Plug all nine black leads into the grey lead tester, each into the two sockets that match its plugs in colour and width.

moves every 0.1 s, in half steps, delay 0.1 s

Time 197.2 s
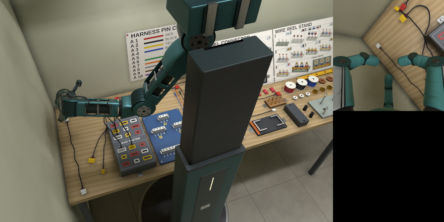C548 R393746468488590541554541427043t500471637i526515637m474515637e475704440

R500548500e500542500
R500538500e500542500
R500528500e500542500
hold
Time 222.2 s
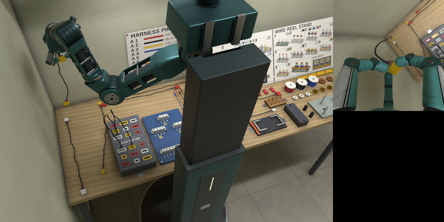C548 R397676473475591532556541428023t500490629i521512638m478512638e448691442

R502510500
R504520499500504500500
R506530499500506500500
R506536499500506500500
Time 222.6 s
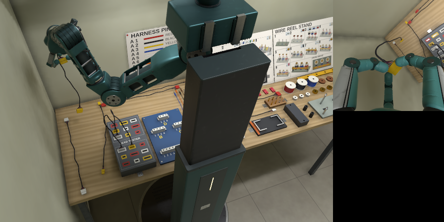C548 R398678473475591533554541427023t500490629i521512638m478512638e449692442

R506540499500506500500
R508540499500508500500
R508538499500508500500
R506534501500506500500
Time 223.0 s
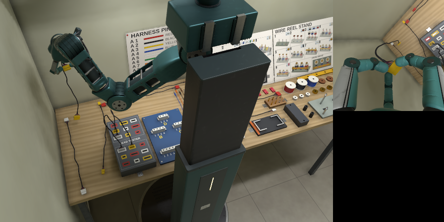C548 R399687473477591534550541424023t500490629i521512638m478512638e454698441

R504526501500504500500
R504518501
R502514500500502500500
R500510500
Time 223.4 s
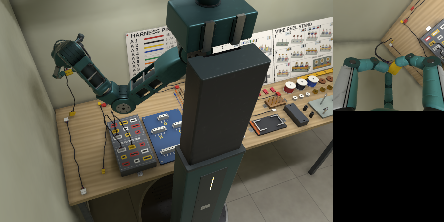C548 R400692473478591535548541423023t500490629i521512638m478512638e457702441

R500510500
R500510500
R500508500
R500508500
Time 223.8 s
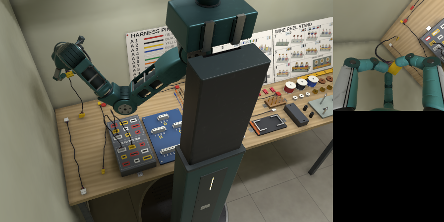C548 R400695473478591535548541422023t500490629i521512638m478512638e459703441

R500510500
R502510500
R502508500
R500508500
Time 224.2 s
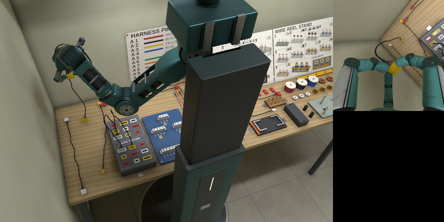C548 R400697473478591535548541422023t500490629i521512638m478512638e460704441

R500510500
R500510500
R500510500
R500510498
